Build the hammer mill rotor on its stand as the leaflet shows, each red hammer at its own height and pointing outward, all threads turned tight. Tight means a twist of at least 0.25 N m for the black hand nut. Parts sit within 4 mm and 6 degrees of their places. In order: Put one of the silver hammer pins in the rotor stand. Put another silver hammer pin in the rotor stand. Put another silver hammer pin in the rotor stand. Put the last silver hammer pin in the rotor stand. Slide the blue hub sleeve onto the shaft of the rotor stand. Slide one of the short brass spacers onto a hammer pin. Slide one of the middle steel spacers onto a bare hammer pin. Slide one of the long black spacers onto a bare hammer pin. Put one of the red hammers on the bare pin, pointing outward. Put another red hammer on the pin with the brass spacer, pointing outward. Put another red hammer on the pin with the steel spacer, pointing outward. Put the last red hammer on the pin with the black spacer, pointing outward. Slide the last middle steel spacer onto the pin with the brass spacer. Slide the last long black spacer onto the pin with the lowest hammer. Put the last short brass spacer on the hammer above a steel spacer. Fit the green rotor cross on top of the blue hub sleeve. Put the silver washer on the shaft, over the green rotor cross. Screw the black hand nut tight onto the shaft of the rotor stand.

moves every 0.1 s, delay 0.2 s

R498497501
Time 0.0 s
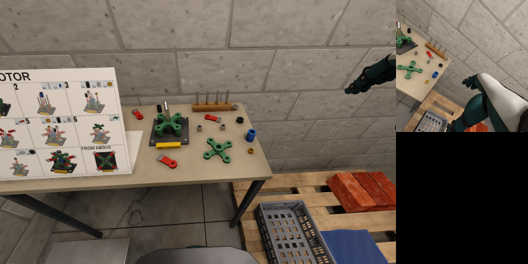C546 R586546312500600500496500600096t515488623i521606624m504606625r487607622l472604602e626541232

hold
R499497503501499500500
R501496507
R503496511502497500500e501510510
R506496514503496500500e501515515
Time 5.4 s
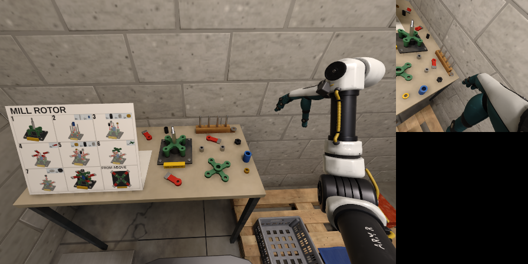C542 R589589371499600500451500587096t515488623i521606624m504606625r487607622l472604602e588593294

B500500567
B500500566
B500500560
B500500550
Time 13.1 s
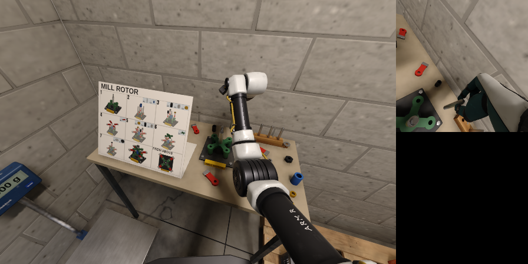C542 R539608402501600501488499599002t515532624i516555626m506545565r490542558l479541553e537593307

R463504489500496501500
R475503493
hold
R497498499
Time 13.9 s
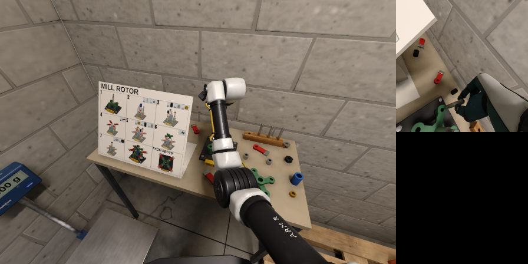C542 R521610398500600502482498598002t515532624i516555626m506545565r490542558l479541553e524597302

R498502499499499499500
R498506499498499498500
R498509499
R499508499499500499500
R499507498
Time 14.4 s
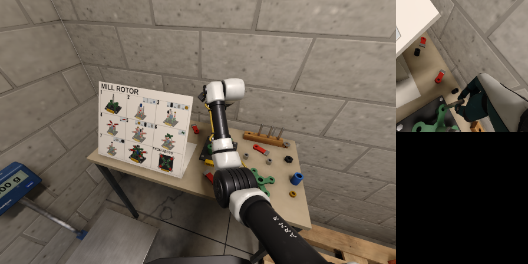C542 R521612397501600500481500598002t515532624i516555626m506545565r490542558l479541553e524597302

R500506498
hold
R499500499
hold
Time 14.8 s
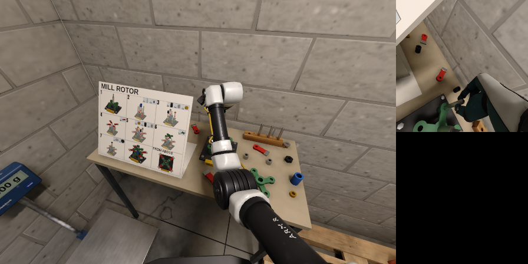C542 R521615397501600500481501598002t515532624i516555626m506545565r490542558l479541553e524598302

hold
R499504499
R499511499
R500519498
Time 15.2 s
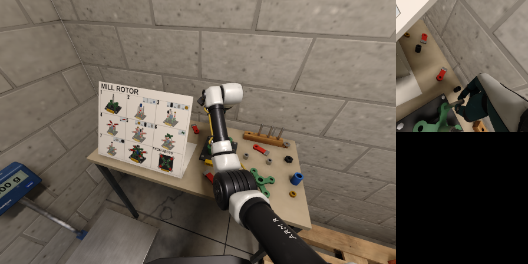C542 R521616397501600500481501598002t515532624i516555626m506545565r490542558l479541553e524598301

R500520499
R499517499
R499510499
hold
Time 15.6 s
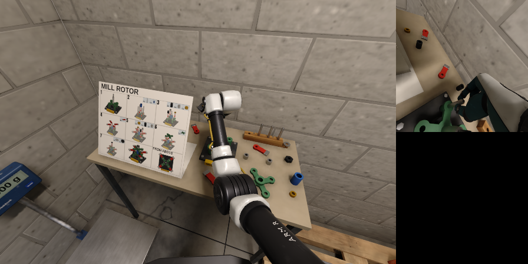C542 R521624397501600499481501598002t515532624i516555626m506545565r490542558l479541553e524601300

hold
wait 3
R499499499500500501500t501504499i501496499
R499497498t500499500i500499500
R499488498t500498500i500502500
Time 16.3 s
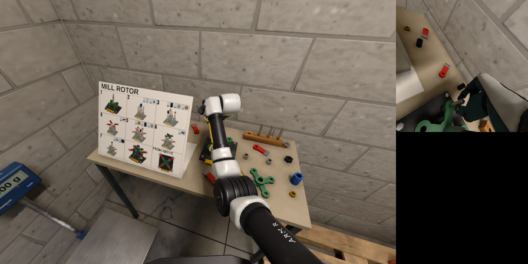C542 R521626398501600500481501598002t515532624i516555626m506545565r490542558l479541553e524602299

R500477500t500496500i499504500
R507467506501502500500t500490500i499514499m500500502r500500502l500500502
R518467511500504500500t500487500i499517499r500499504
R533478512500505500500t500493500i499513499m500498505l501497503
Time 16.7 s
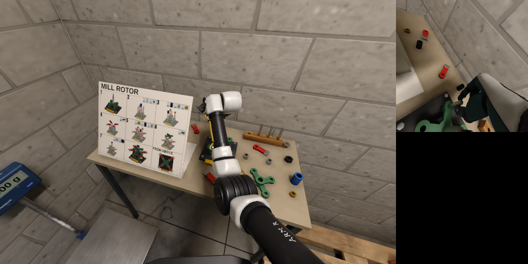C542 R521622397500600499481501598005t515530624i516556626m506545565r490542558l479541553e525601300

R546489511500505500500t500499500m500498505r500500504l501498503
R552500508500504500500i500501500m500500506r500501503l500500503
R553503506501504500500m500501504r500500502l500500503
R552506503501504500500m500500502r500500502
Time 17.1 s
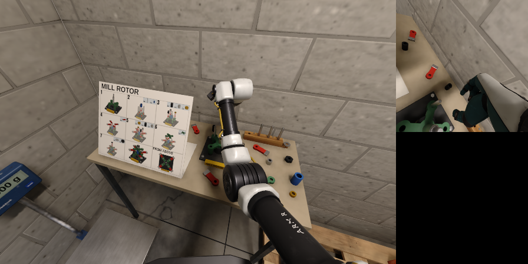C542 R533613402500600499487501599022t515520624i515572625m506543570r490541562l479539556e532595306

R551507502500504500500m500500502
R552508502500503500500r500500502l500500501
R552508502500503500500r500499501
R551507502501503500500
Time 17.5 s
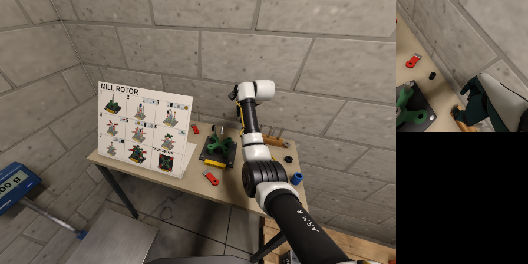C542 R554616404500600500492500600021t515522624i515572625m506543573r490541565l479539559e545594307

R547506501501503500500
R538505500501503500500
R526504500
R512501500500501500500
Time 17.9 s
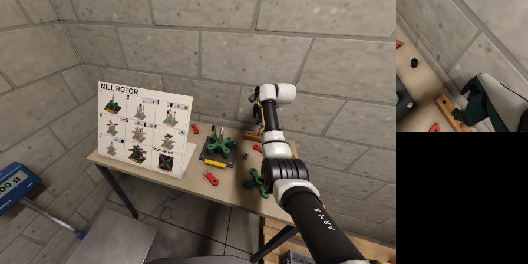C542 R575620406500600500496500600021t515522624i515572625m506543574r490540566l478539559e557591307

R503498499
hold
R499498498
hold
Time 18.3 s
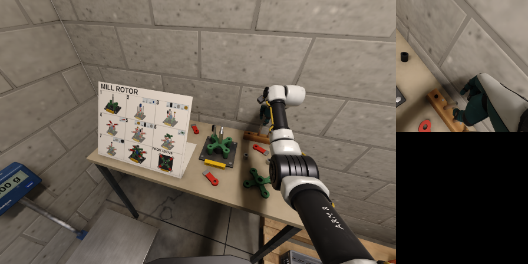C542 R582621406499600500498500600021t515522624i515572625m506543574r490540566l478539559e561589308

hold
R500507499500500499500t500505500i500496500
R500516499
R500521499t500505500i500496500
R499517499t500504500i500496500
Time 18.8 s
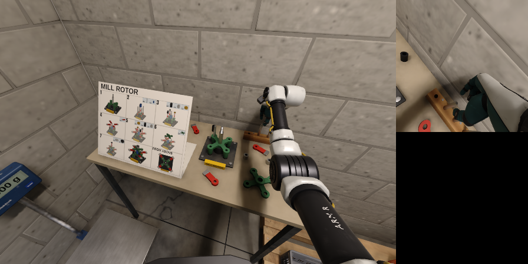C542 R583622406500600500498500600020t515523624i515572625m506543574r490540566l478539559e561589308

R499509499t500504500i500496500
Rt500504500i500496500
Rt500504500i500496500
R499498498t500504500i500496500
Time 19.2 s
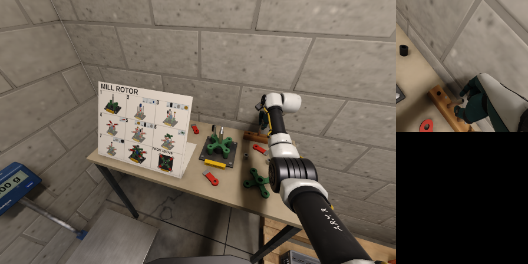C542 R583630406500600500498500600011t515529624i515567625m506543574r490540566l478539559e561591307

Rt500504500i500496500
Rt500504500i500495500
Rt500504500i501495500
Rt500505500i501495500
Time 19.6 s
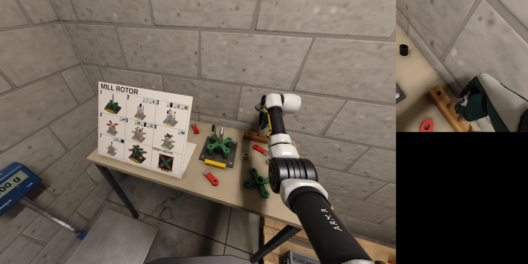C542 R583630406500600500498500600005t515533624i515563625m506543574r490540566l478539559e561591307

Rt500502499i500498499
R499492499t500506498i500494498m500500498r500500498l501500499
R498482499t501507497i501493497m500500497r500500497l501500497
R498471499501501499500t501508498i501493498
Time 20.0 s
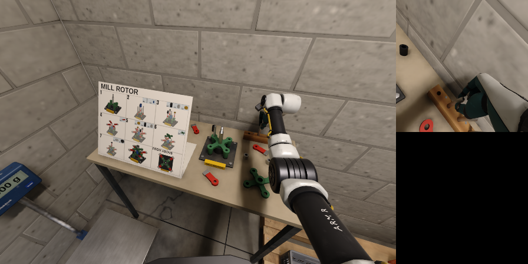C542 R583630406500600500498500600001t515535625i516559626m506543574r490540566l478539559e561591307

R499466498i501493498m500500497r500500497
R495464495500499500500m500500497r500500497l500500498
R488465491500496500500m500500497l500500498
R478470484500493500500m500500497r500500497l500500498
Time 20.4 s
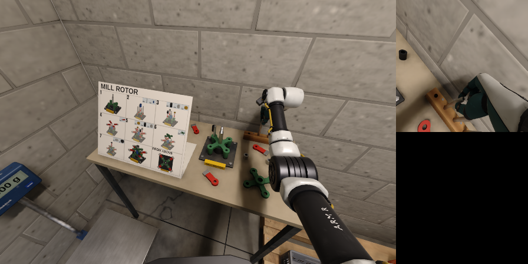C542 R583622406501600500499500600000t515536624i516559625m506544571r490540563l479539557e561589307

R468478477500489500500m500500497l500501498
R462484472500487500500
R459490470500485500500m500500497r499501499l500501498
R458493470500485501500
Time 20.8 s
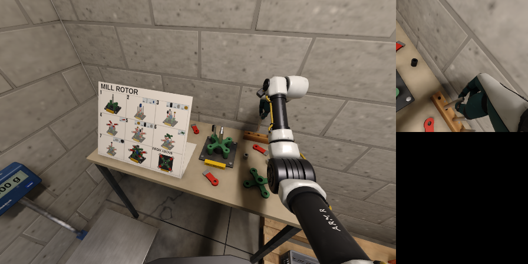C542 R576610401501600501490499600000t515536625i516559625m507544568r491540559l479540554e559593306

R458496471500485501500
R457497472500485501500m500501499r500501499l500501500
R456497473500485500500
R456498474499485500500
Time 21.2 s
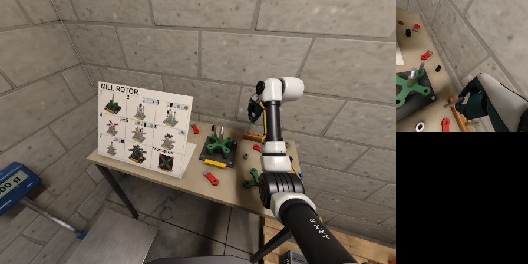C542 R560607390500600502471498596000t515536625i516559625m507544565r490541558l478541552e555602301

R455499475499484500500
R454499478499484501500
R453500482499483501500
R453502491499482501500
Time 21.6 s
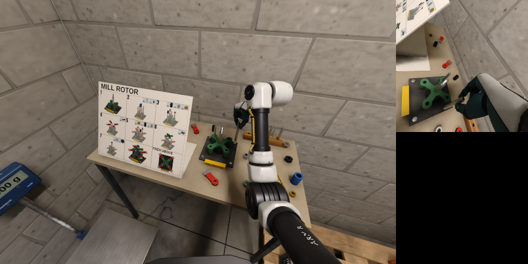C542 R542607379500600502451499587001t515536625i516559625m507545564r490541558l478541552e545608298

R453504501500482501500
R458504507501484500500
R468504509501487500500
R480502507501492500500
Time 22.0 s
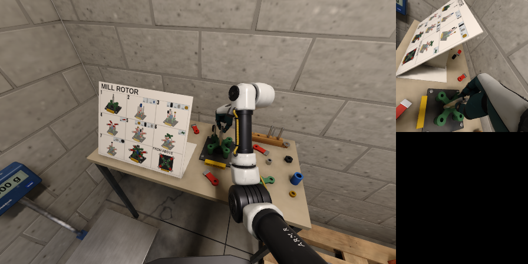C542 R524609376499600501432499573001t515536625i516559625m507545564r490541558l478541552e533607297

R491500504
hold
hold
hold
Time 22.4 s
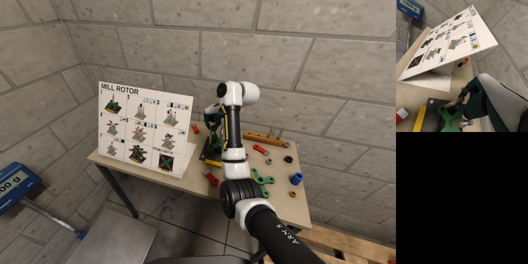C542 R515610379499600501423498563001t515536625i516559625m507545564r490541558l478541552e529604299

R500501498500500501500
R501504497500499501500
R502505497
R501505498
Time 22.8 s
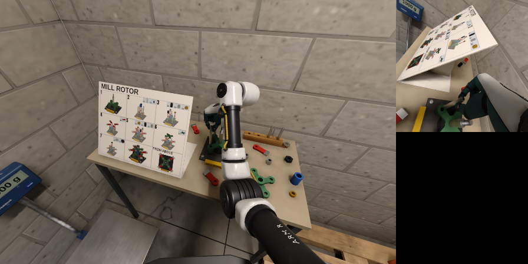C542 R515611379498600502423498564001t515536625i516559625m507545564r490541558l478541552e529604299

R500505498
R499505498
R499505499
R499505499
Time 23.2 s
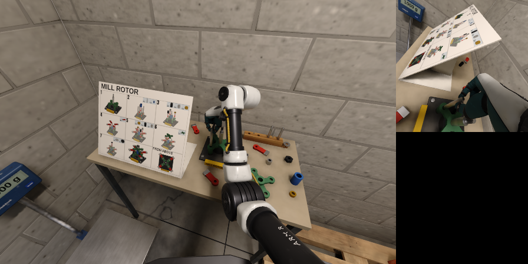C542 R516614378498600502422497563001t515536625i516559625m507545564r490541558l478541552e530606297

R499504499
hold
hold
hold
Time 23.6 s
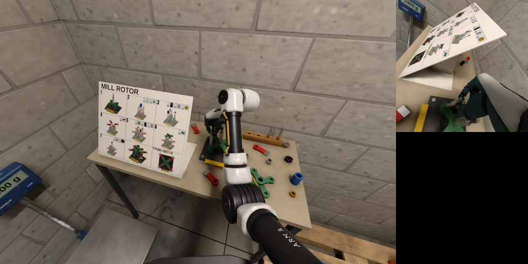C542 R516616378498600502422497563001t515536625i516559625m507545564r490541558l478541552e530607296

R499503499
R499509499499500500500
R499516499
R499519499
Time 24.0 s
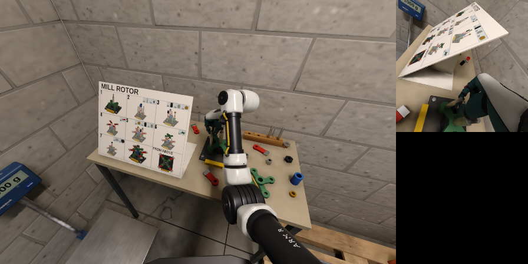C542 R516618378498600501422497563001t515536625i516559625m507545564r490541558l478541552e530608296

R499516499
R499510498
R499503499
hold
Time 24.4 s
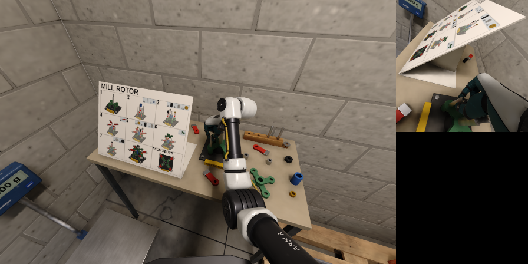C542 R516625378498600501422498563001t515536625i516559625m507545564r490541558l478541552e530610294

hold
Rt501506498i501495498r500501500
R499496499501501499500t500502500i500498500
R499487499t500499500i500501500r500499500
R500476499t500497500i500503500r500499500
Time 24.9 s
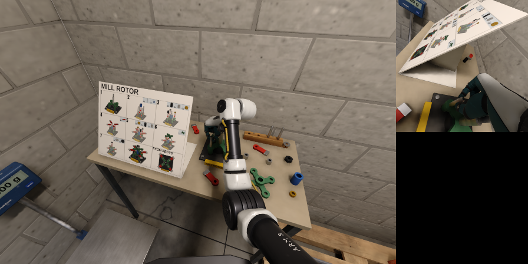C542 R516626378498600501422498563001t515536624i516559625m507545564r490542558l478541552e530611294

R506464502500503500500t500495500i499505500
R515460506500507500500t500485499i499514499m500500502r500500503l500499502
R528464512500512500500t500488500i499510500m500497505r500499504l501498505
R539472516500515500500m500499504
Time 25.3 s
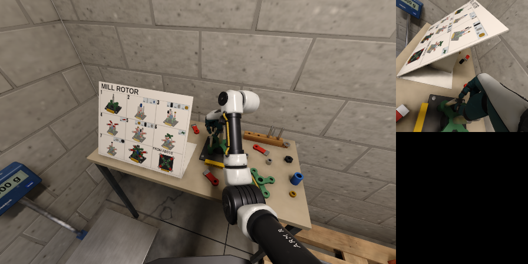C542 R518616379498600501425498566007t515532625i515563626m507545564r490541558l478541552e530608296

R546484517499516499500m500500506l500500503
R549493517499517499500m499501505r500500502l500500502
R550501515500517499500m500500502r500500502l500500502
R550505514501516500500m500500502r500500502
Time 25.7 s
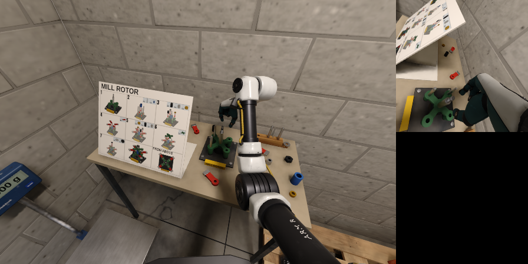C542 R534607386499600501440499580021t515521625i515572625m507544570r490540562l478540557e539602302

R550508512500516500500m500500502r500500502
R551510512500516499500r500500502
R551511512500515499500l500499501
R550512512500515499500
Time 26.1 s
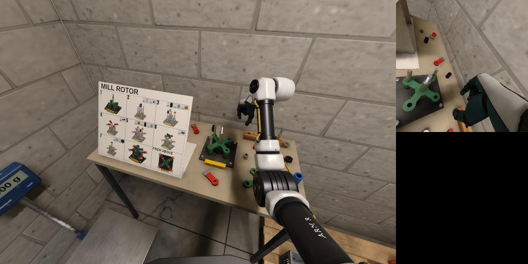C542 R554610392499600500459499591022t515521625i515572626m506543573r490540565l478540559e551600303

R549511512501515499500
R549512511501515499500
R549512511500515500500
R546511510500514500500
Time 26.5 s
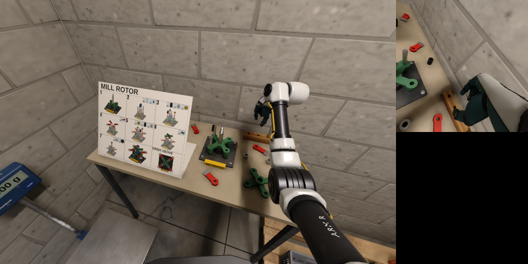C542 R575615397500600500479500598022t515521625i515572626m506544574r490540566l478539560e561597303

R535508508500511499500
R524505505501507499500
R511502502501504499500
hold
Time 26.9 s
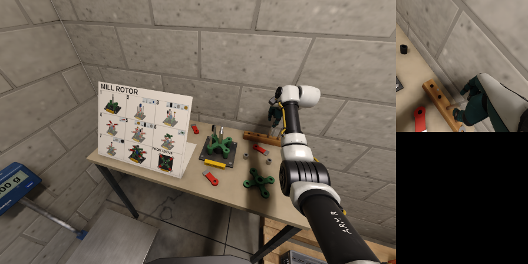C542 R592620401500600500497500600022t515521625i515572626m506544574r490540566l478539560e567591305

hold
hold
R499508500500499500500t500506500i500494500
R500517501
